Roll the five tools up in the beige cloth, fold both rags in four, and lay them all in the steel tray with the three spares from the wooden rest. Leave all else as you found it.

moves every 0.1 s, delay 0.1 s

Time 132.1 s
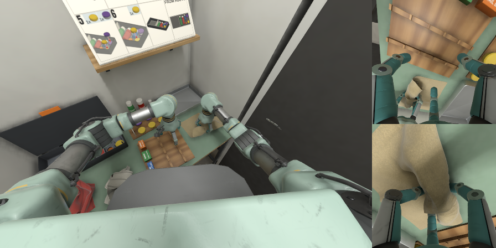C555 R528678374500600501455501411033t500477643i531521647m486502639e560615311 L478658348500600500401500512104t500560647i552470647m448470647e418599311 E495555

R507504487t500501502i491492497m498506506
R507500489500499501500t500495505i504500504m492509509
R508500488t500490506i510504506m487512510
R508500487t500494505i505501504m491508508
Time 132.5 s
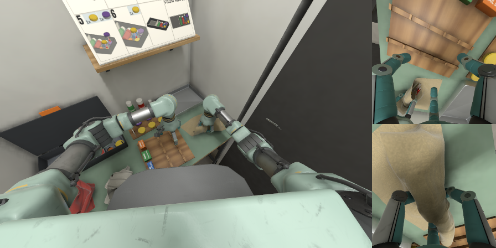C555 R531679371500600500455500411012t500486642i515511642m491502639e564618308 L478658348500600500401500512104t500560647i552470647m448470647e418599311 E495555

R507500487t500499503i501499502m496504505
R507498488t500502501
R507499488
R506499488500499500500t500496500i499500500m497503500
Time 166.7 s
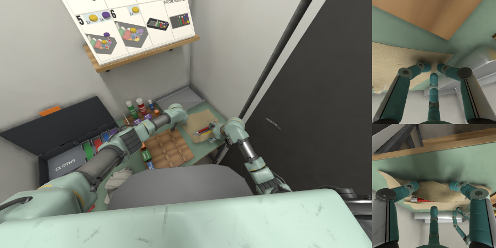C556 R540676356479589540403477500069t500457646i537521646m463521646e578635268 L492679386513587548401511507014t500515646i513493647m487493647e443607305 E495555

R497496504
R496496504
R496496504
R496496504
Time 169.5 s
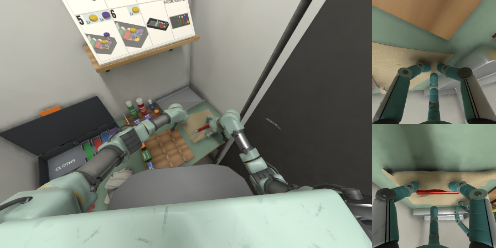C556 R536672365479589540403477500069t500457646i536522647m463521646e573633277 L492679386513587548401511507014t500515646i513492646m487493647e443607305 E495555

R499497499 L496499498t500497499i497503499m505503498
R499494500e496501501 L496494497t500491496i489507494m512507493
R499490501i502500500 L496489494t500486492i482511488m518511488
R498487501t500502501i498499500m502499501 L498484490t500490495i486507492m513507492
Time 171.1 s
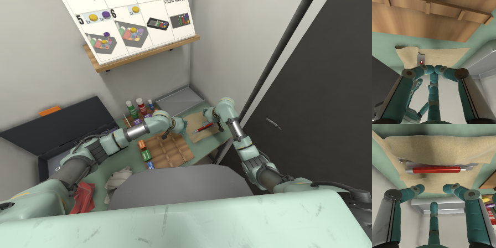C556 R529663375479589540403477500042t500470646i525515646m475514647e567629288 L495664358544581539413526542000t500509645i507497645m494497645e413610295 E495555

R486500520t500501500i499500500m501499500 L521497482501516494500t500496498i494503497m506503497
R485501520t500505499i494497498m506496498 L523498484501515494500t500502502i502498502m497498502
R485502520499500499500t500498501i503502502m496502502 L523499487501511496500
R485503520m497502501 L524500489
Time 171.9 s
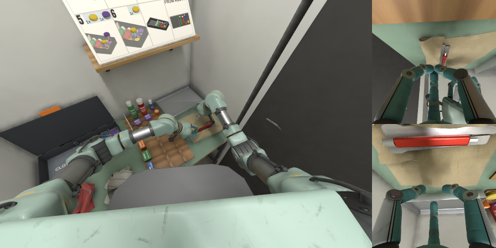C555 R519666394481590538402478502039t500472646i524514647m476514646e556621305 L512664354558577528427532561004t500510647i508495646m491495647e418612301 E495555

R489503514 L517501498
R493501507 L510500499
hold
hold
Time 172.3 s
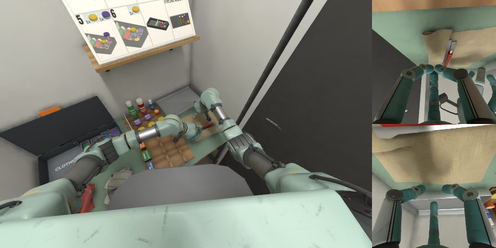C555 R517667397481591538402479502039t500472646i524514647m476514646e552618308 L516665354557577528427532561004t500510647i508495646m491495647e421613301 E495555

hold
R500498499
R499500500 L503500500
R496505503 L510504503
R494511506 L518508507
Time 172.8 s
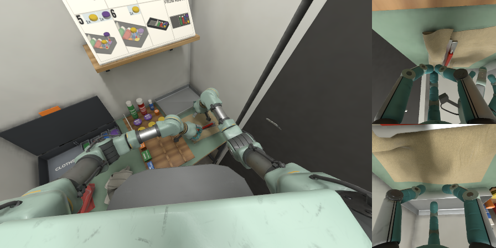C555 R516668398481591538402479502039t500472646i524514647m476514646e552617309 L517665354558577528427532561004t500510647i508495646m491495647e423613301 E495555

R492515508 L522510509
R492516508 L523511510
R492515507 L522511509
R494513506500500500500 L519510508
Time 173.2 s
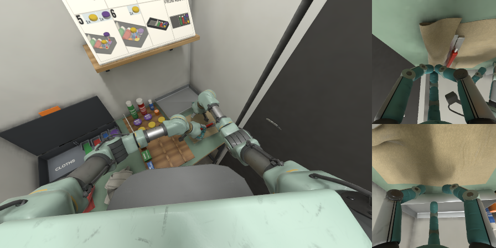C555 R514673401481591538402479502039t500472646i524514647m476514646e548615312 L524670358558577528427532561004t500510647i508495646m491495647e432614303 E495555

R495511504 L514509505
R496508502 L509508503
R498506500 L505507501
R499506499 L503507500
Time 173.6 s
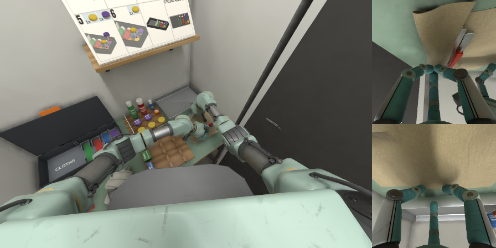C555 R512677403481591538402479502039t500472646i524514647m476514646e546612314 L528672359558577528427532561004t500510647i508495646m491495647e436614303 E495555

R500505499 L501507499
R499504499 L500506499
hold
R499501498 Li501500500
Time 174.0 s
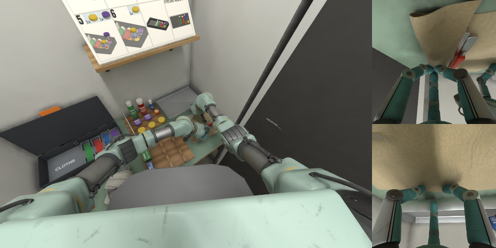C555 R512679403481591538402479502039t500472646i524514647m476514646e545611315 L528675360558577529427532561003t500510647i508495646m491495647e438614303 E495555

Rt500500501
hold
hold
R500501497t500502500i498499500m502499500 Li502501501
Rt500504499i495497498m505497498
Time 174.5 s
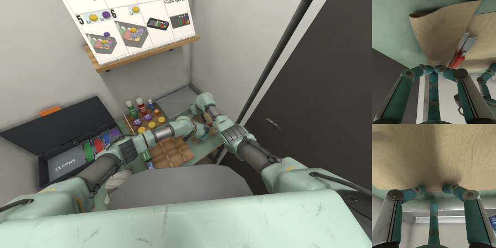C556 R511679400481591538402479501039t500473646i524514647m476514646e545611312 L528675357557577529427532560003t500510647i508495646m491495647e439614299 E495555

R500501496t500512495i484491493m516491493 Lt500501500
R500501496t500519492i476486487m524486487
R501500496t500518492i477486487m523487487 Li503501501
Rt500513494i485491491m515491491
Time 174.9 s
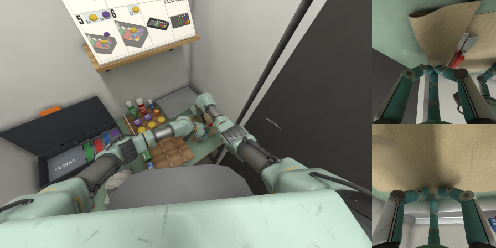C556 R511680399481591538402479501002t500488641i507504639m493504639e545612311 L528675356557577529427532560003t500510646i507495646m491495647e439614298 E495555

R501498496t500490507i512508509m489508509
R501499496t500493505i506505506m494505506 Li504501502
R501499496t500492505i508506507m492506507
Rt500503500i499500501m501500501
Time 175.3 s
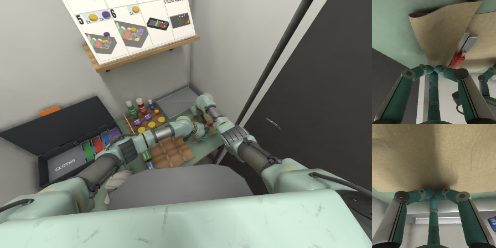C555 R512680402481591538402479502011t500485645i511506644m489506643e546613314 L529675360558577529427532561004t500510646i507495646m491495647e438614303 E495555

R501499496t500501501i502501502m498501502 Li505501502
Rt500504501i499499501m501500501
R501500496i498499501m502499501
Rt500503499i496498498m504498498
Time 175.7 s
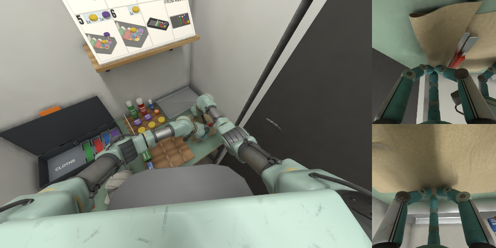C556 R512680398481591538402479501011t500487646i512507646m487507646e546613310 L528674356557576529427532560004t500510647i507495646m491495647e439614298 E495555

R501501496t500511495i486492492m514492492 Li506500501
Rt500518490i478487484m522487484
R501499497t500517491i480488485m521488485
R501498497
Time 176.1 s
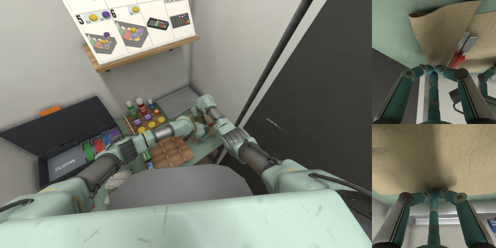C556 R512680397481591538402479501000t500493643i505504643m494503643e547614309 L528675356557576529427532560004t500510646i508495646m491495647e439614298 E495555

R501498497t500497503i504502504m497502504 Lt500499500i505501502
R501499497t500499503i502501504m498501504
R501499497
Rt500502501i498498501m502498501 Li505502502
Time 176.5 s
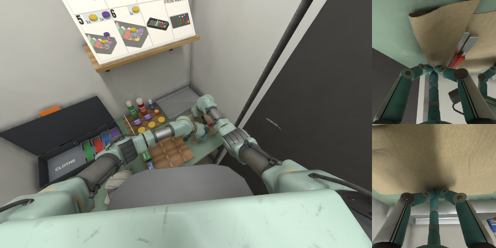C556 R512680397481591538402479501001t500493645i507505645m492505646e547614309 L528674356557576529427532560004t500510646i509494646m491495647e439614298 E495555

Rt500503501i497497500m504497500
Rt500504501i496497500m505497500 Lt500501501i504503502
Rt500505500i496496500m506496499
Rt500505499i495495499m507495498 Li503503501
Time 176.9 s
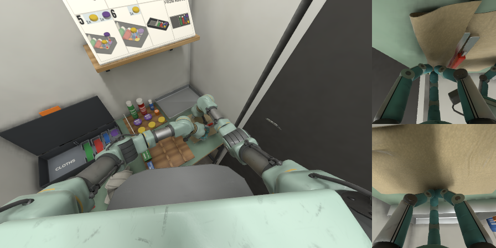C556 R512680397481590538402479501000t500495648i506506648m493505649e547614309 L528674356558576529427532560004t500509647i510494647m491495647e439614299 E495555

Ri494494499
Rt500512493i487490491m515490490 Li503503500
Rt500520488i477485482m525485481
Rt500526483i471481474m531481473 Lt500501500
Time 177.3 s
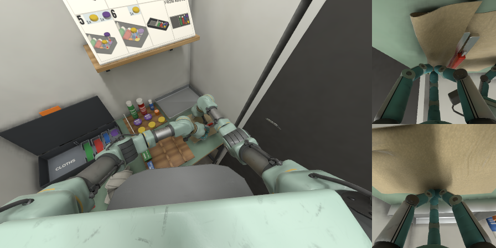C556 R512679397481590538402479501000t500495648i505505649m493505649e547614309 L528674357558576529427532560004t500509647i509494647m491495647e439614299 E495555

Rm531482474
Lt500501500i503503500
Li503503500
R499499497
